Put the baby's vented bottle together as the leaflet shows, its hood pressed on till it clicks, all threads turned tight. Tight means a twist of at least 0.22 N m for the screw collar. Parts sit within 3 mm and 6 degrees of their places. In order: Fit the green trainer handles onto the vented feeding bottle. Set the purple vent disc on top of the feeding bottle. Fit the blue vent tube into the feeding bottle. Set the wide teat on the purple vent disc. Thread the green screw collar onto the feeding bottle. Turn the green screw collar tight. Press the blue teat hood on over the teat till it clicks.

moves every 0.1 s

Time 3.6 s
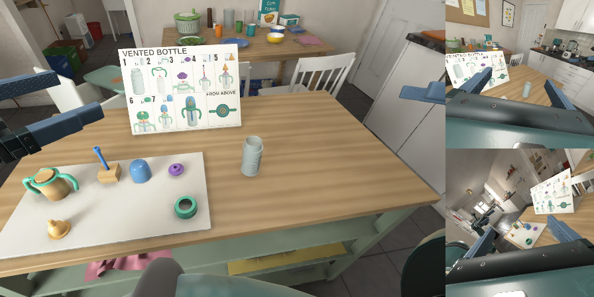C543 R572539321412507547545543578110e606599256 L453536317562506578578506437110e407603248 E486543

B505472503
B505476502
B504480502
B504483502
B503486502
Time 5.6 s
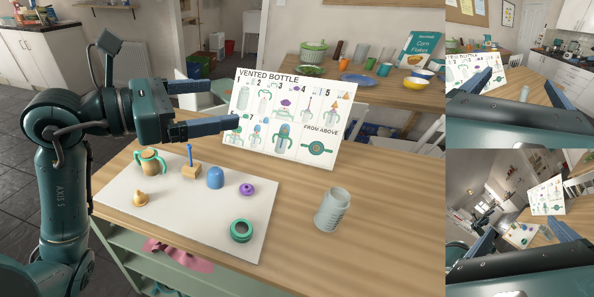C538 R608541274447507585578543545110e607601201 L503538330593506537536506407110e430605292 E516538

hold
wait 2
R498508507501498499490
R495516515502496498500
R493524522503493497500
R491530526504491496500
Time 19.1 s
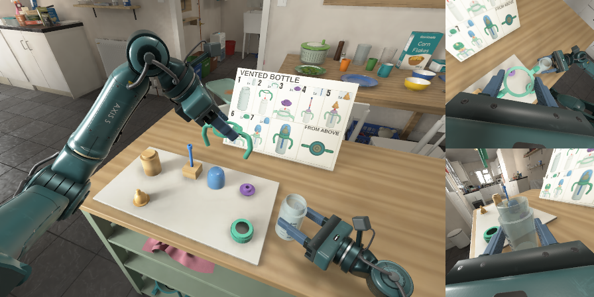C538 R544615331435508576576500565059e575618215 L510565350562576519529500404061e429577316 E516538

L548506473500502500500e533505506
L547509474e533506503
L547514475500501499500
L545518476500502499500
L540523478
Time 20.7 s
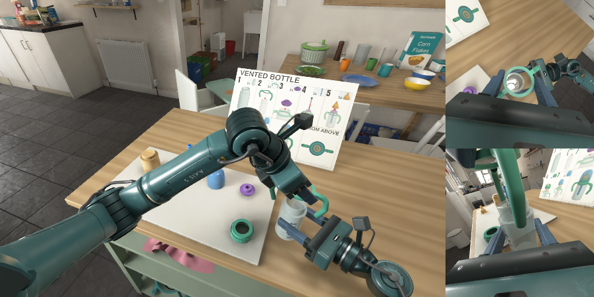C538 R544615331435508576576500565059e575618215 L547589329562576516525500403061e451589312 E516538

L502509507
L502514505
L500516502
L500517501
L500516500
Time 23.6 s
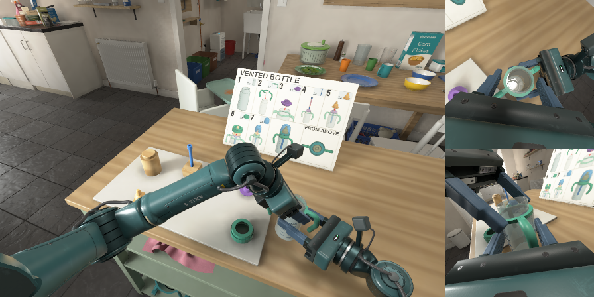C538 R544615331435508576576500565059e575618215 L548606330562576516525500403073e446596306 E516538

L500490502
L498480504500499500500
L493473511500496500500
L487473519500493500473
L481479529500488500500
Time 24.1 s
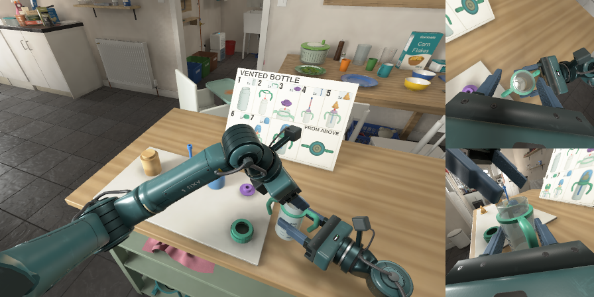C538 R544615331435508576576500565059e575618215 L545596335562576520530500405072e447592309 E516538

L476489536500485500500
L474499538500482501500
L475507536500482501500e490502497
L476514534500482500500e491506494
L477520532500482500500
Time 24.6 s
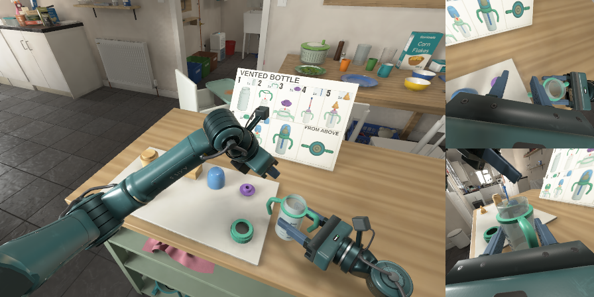C538 R544615331435508576576501565059e575618215 L532596353553576537558500418046e441591309 E516538

L480526528500484500500
L483530524500485500500
L488530517500489500500
L493527510500493500500
L496524505
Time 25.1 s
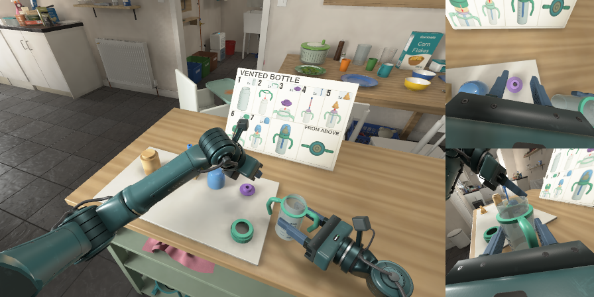C538 R544615331435508576576500565059e575618215 L524611364543577548575500434046e438596305 E516538

L498519502
L499511501
L500505501
hold
hold
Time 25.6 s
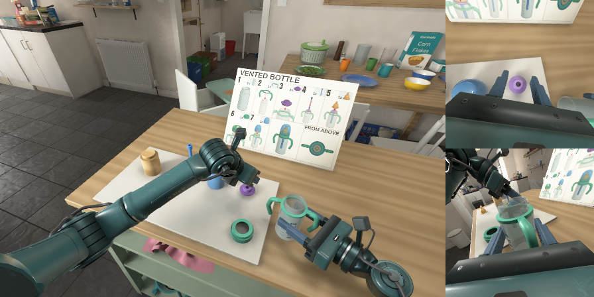C538 R544615331435508576576500565059e575618215 L524616365543577548575500434046e437597303 E516538

hold
hold
L500510499
L500520498
L500524498
L500520500
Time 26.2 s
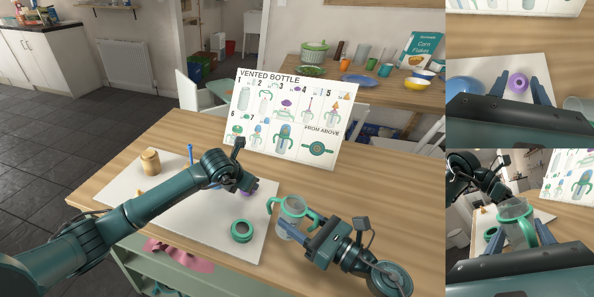C538 R544615331435508576576500565059e575618215 L524624364542577548575500434046e436599301 E516538

L500512500
L500504500
hold
L500500500500500500470
hold
hold
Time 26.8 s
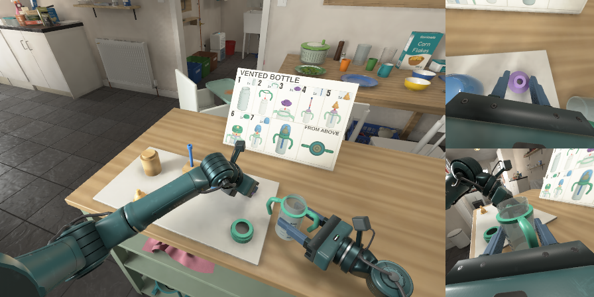C538 R544615331435508576576500565059e575618215 L524626364543576548575500434036e436600300 E516538

hold
hold
hold
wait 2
L500491499
L502480497500502500500
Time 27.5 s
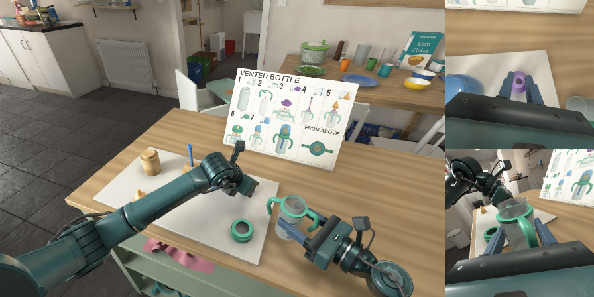C538 R544615331435508576576501565059e575618215 L524624364543576548575500434025e436600300 E516538

L506470493500506500500
L510466488500511501500
L514464482500515500500
L517465478500517500500
L518468476500517500500
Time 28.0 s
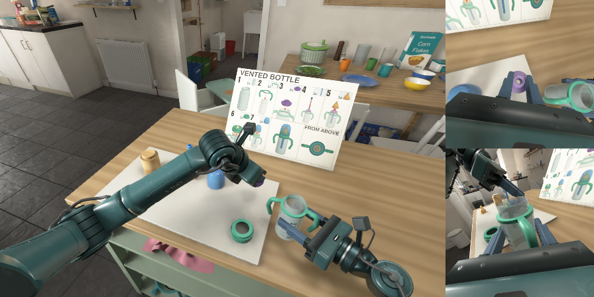C538 R544615331435508576576500565059e575618215 L529607356551576539560500420025e437594306 E516538

L520471474500518500500
L520474472499518500500
L521474470499518500500
L523477468500517500500e519494507
L523481468500515500500
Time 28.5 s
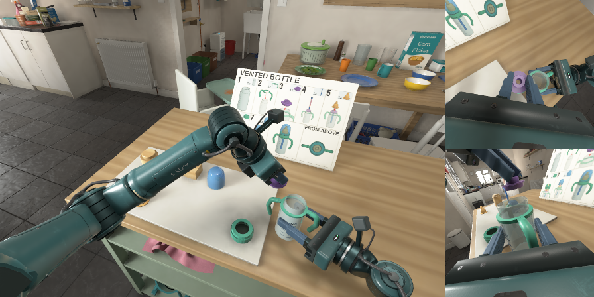C538 R544615331435508576576500565059e575618215 L540593341560577521532500405025e444589312 E516538

L521490471500510499500
L517499477500506499500
L511509485
L506513493499501500500
L502511498
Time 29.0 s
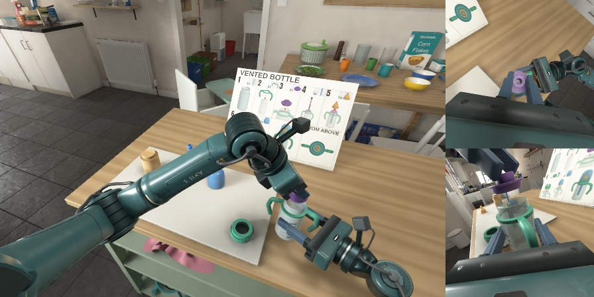C538 R544615331435508576576500565059e575618215 L548593330563577514522500402025e449590311 E516538

L500506500
hold
hold
hold
L500503501
L501506500
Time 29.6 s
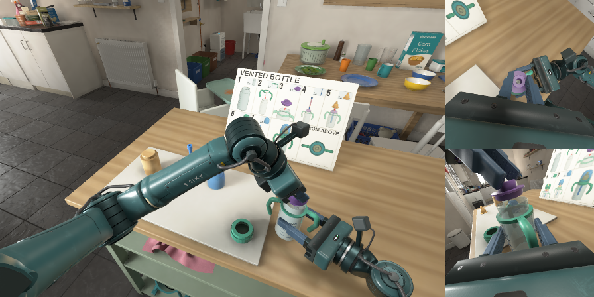C538 R544615331435508576576500565059e575618215 L548595330563577514522500402025e449591310 E516538

L501507500
L501507500
L500506501
L500506500
hold
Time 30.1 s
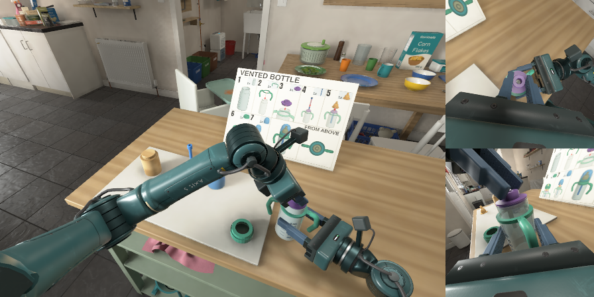C538 R544615331435508576576500565059e575618215 L548598330563577514522500402025e448592309 E516538

L500502501
L500501501
hold
hold
L500501500500500500513
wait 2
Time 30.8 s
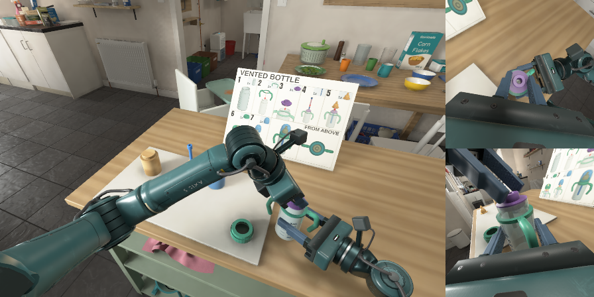C538 R544615331435508576576500565059e575618215 L548599330563576514522500402037e448592309 E516538

hold
hold
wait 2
L497491503
L493482507
L483479514500498500500
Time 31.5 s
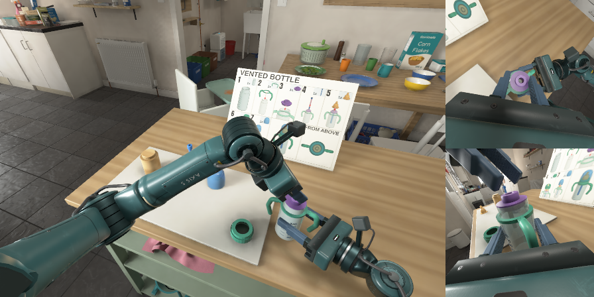C538 R544615331435508576576500565059e575618215 L546594332563576514522500402038e447590311 E516538

L474481520500496501500
L465484527500492501500
L461487532500488500497e475495500
L458491534500485500500
L458493535500483500500
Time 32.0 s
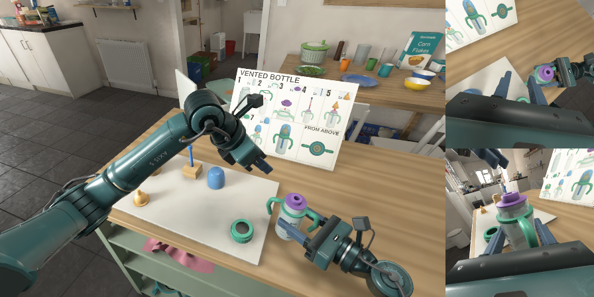C538 R544615331435508576576500565059e575618215 L526586347559577526540500409035e436587312 E516538

L458495535500482501500
L457496535500482501500
L457498534500482500500
L457499534501482500500
L456500535501482501500
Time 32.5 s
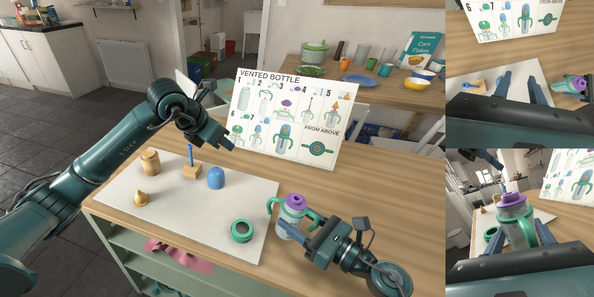C538 R544615331435508576576500565059e575618215 L503585366547576544568500427035e423584310 E516538

L457502534500483501500e485498494
L459504532500485500500
L462507530500488500500
L468509525500492500500
L476510519500496500500
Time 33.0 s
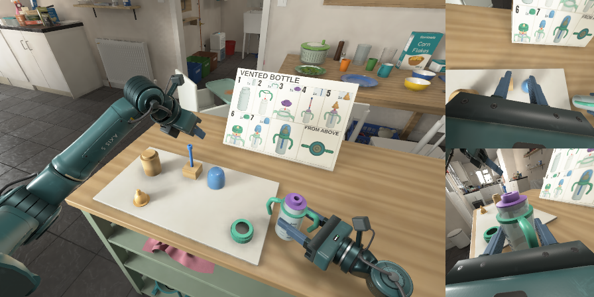C538 R544615331435508576576500565059e575618215 L484588381537577553582500443035e415582307 E516538

L483512513
L488513509
L494510504
L499504502
hold
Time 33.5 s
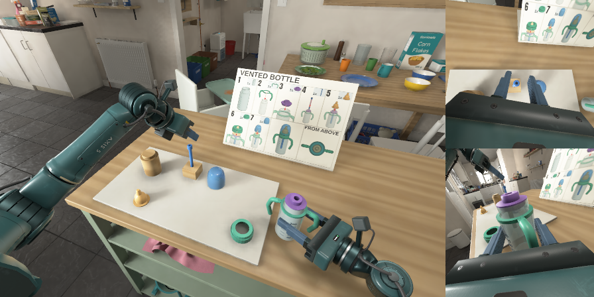C538 R544615331435508576576500565059e575618215 L479592384537576553582500443035e412583305 E516538

L501501500
hold
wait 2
L498510500
L497519500500499500500
L497522501
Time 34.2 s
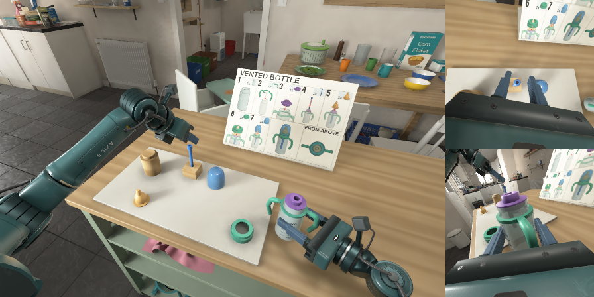C538 R544615331435508576576500565059e575618215 L479596384536577553583500444035e412584303 E516538

L499517501
L500511500
hold
hold
L500499500500500500473
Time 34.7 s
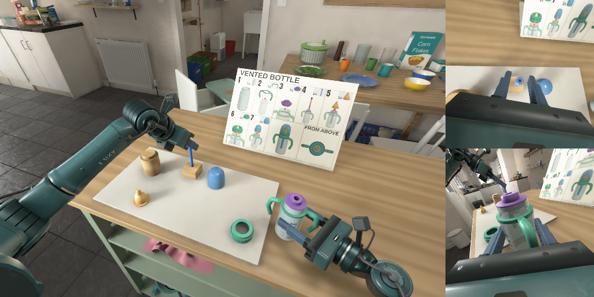C538 R544615331435508576576500565059e575618215 L478601384536576553583500444035e411586302 E516538

hold
L500500501
hold
hold
hold
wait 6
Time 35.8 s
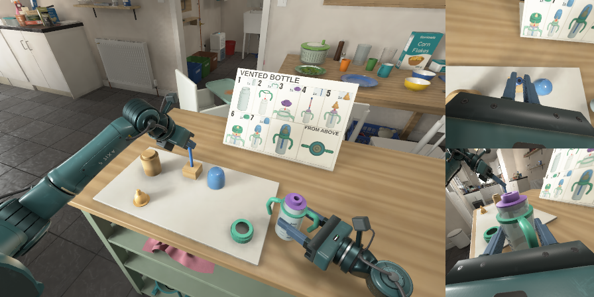C538 R544615331435508576576500565059e575618215 L478601384536576553583500444015e411586302 E516538

L501489501
L501476500
L504467498
L509466494500501500500
L521467485500505500500
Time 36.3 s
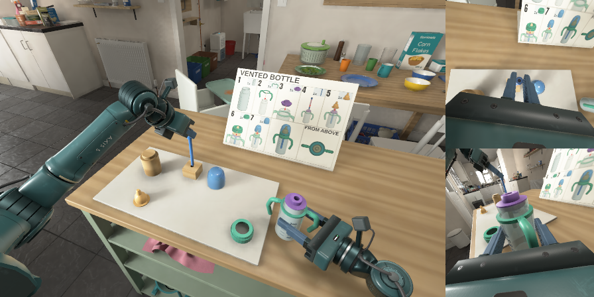C538 R544615331435508576576500565059e575618215 L480589383536576553583500444015e413582306 E516538

L532469477500510500500
L538473472500513500500e519496514
L540477470500514500500
L541480469500515500500
L541481469499517500500
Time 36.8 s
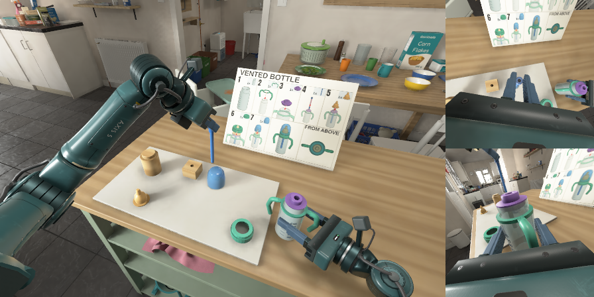C538 R544614331435508576576500565059e575618215 L499574368547576544568500427015e422578313 E516538

L542482468499517500500
L542483468500517500500
L542485468500517500500
L542486468500517499500e532496509
L543488467499516499500
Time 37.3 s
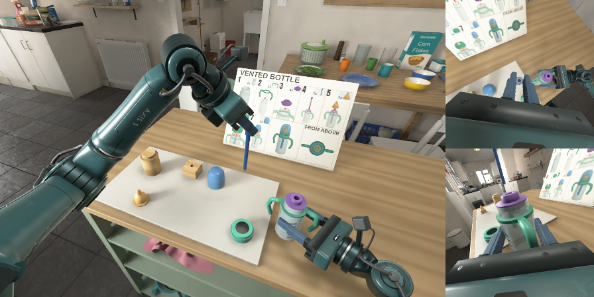C538 R544615331435508576576500565059e575618215 L522566351558577527542500409015e436575319 E516538

L543489467500515500500
L541492469500512500500
L538494470500510499500
L533499475499506499500
L525505481499503500500
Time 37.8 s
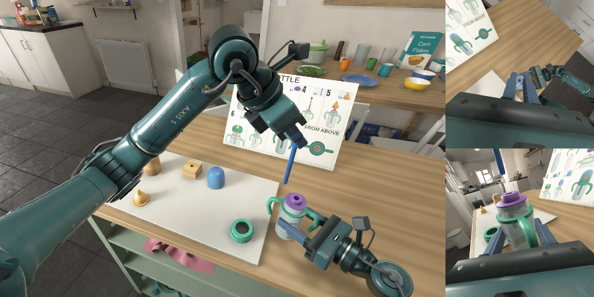C538 R544615331435508576576500565059e575618215 L543562334563577515523500403015e453572322 E516538

L517510488500501500500
L510513493e506510495
L505511497
hold
hold
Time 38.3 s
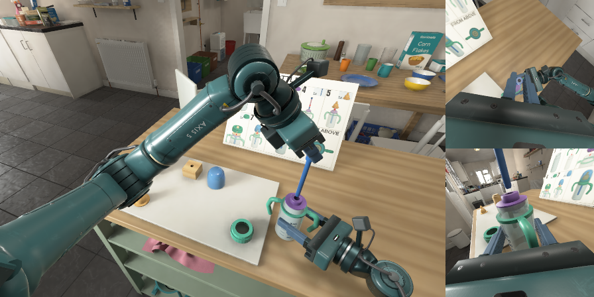C538 R544615331435508576576500565059e575618215 L548567330563577514522500402015e456575320 E516538

L499501500
hold
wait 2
L501501500
L501502500
L501505500
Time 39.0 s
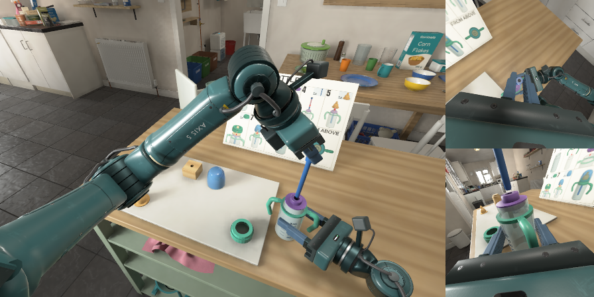C538 R544615331435508576576500565059e575618215 L548567330563577514522500402015e456575320 E516538

L500508500
L500511500
L500514500
L500519500
L500524500
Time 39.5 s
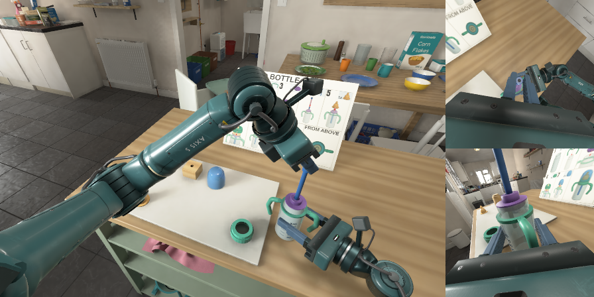C538 R544615331435508576576500565059e575618215 L548575330563577514522500402015e454579318 E516538

L500530500
L499535500
L499535499
L500530499
L500523500
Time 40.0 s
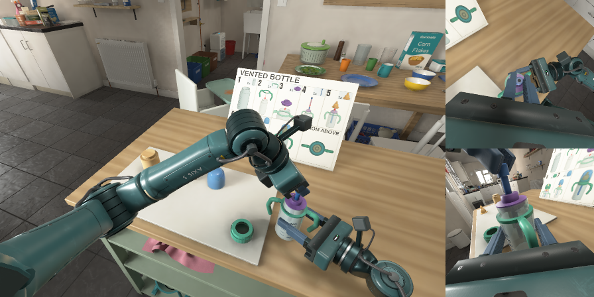C538 R544615331435508576576500565059e575618215 L548592330563577514522500402015e449587313 E516538

L500515500
L500510500
L500507501e500506496
L500504501
L500502500
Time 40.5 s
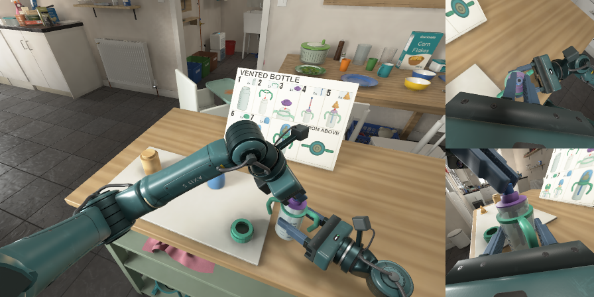C538 R544614331435508576576500565059e575618215 L548596330563577514522500402015e448590311 E516538

hold
hold
hold
L500500500500500500513
hold
hold
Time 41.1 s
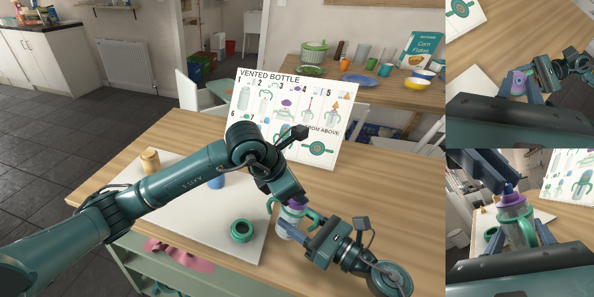C538 R544614331435508576576500565059e575618215 L548596330563577514522500402028e447590311 E516538

hold
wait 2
L495492502
L487484504
L474484507500499500500
L462491510500497500500
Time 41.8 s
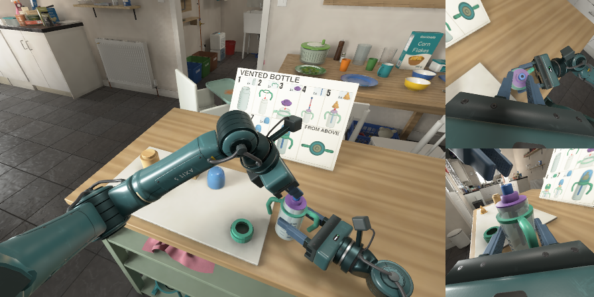C538 R544614331435508576576500565059e575618215 L542591331563576515523500403028e443588312 E516538

L452498512500492501500
L448502514499487501500
L448504514499484501500
L448506515500483501530
L448507515500482501500
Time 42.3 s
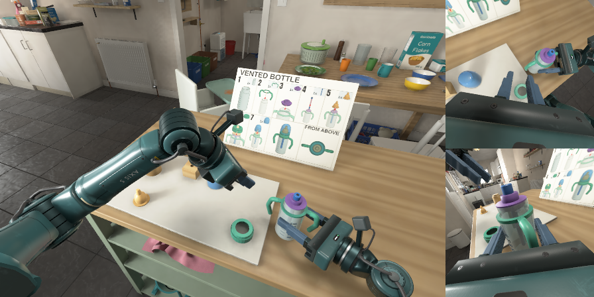C538 R544614331435508576576500565059e575618215 L515591339557577528544500410031e420588306 E516538

L450508514499481501500e464498478
L452508513499481502500
L453509513499481502500
L452510514499481501500
L452511514499481501500
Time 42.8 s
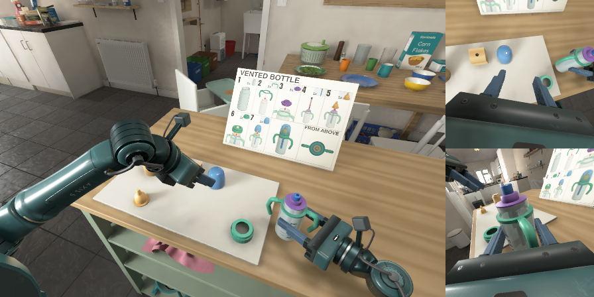C538 R544615331435508576576500565059e575618215 L489596346543578545573500431058e402585294 E516538

L451511513500482501500
L449512513500481501500
L448514513499481501500
L448516513499483501500
L450517513499485501500
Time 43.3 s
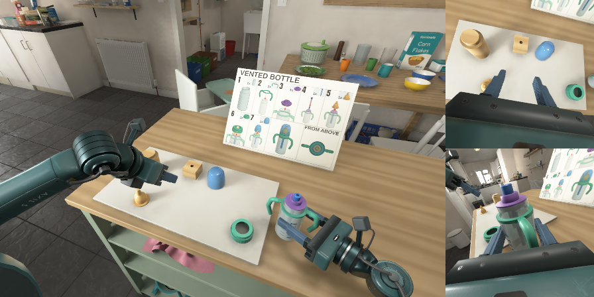C538 R544615331435508576576501565059e575618215 L462603353526579555591500459058e386576281 E516538

L454518511499488501500
L463517509500493500500
L472516507500497500500
L480516505
L486515504
